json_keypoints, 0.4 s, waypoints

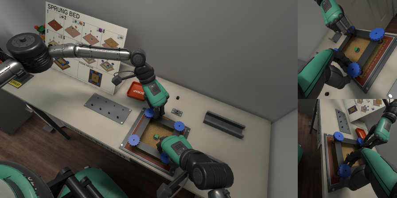R 414 -187 59, 0 0 -100, 37 93 0, 35, tips 15 21 124, 24 72 126, 6 71 125, -10 43 56, -22 42 51. L 520 -38 57, 3 -2 -100, 20 98 -1, 15, tips 8 -33 123, 25 -70 126, 6 -58 123, -10 -43 56, -22 -42 51. Base. Camera 257 -211 603, 45 34 -83, 65 -76 4
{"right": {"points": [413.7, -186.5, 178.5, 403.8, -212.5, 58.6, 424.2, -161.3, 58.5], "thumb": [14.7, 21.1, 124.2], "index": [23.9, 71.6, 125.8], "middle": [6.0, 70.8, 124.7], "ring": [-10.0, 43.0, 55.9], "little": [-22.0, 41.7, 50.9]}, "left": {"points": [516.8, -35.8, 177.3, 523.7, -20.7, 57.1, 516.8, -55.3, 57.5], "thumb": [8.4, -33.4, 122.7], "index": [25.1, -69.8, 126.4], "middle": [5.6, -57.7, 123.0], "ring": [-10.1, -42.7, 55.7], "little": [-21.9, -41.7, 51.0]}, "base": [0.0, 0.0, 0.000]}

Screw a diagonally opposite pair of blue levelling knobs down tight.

{"right": {"points": [412.7, -186.4, 179.2, 401.0, -217.3, 59.3, 425.3, -156.4, 59.2], "thumb": [14.8, 15.1, 124.3], "index": [24.0, 78.1, 125.9], "middle": [5.9, 76.8, 124.8], "ring": [-10.0, 42.6, 57.8], "little": [-21.8, 41.2, 52.4]}, "left": {"points": [516.0, -35.3, 178.0, 524.0, -14.1, 57.8, 514.7, -60.8, 58.3], "thumb": [10.1, -24.7, 123.4], "index": [24.8, -76.2, 125.7], "middle": [5.7, -66.6, 123.5], "ring": [-10.2, -42.4, 57.5], "little": [-21.2, -40.9, 51.8]}, "base": [-0.1, -0.1, 0.000]}
